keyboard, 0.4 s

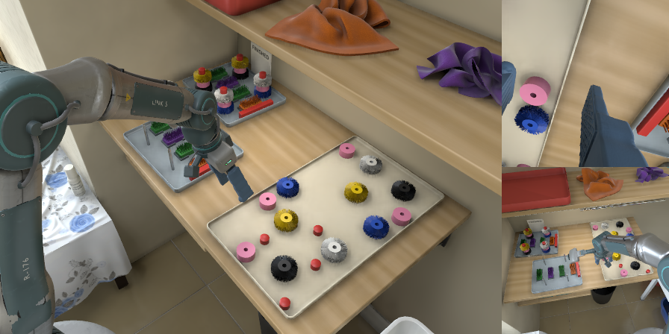R -64 725 691, 21 96 17, -65 1 76, 62. Base. Camera 816, -1 70 71, 100 1 0

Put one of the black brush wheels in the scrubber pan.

> d58 f16 s96 k2 q1 j3
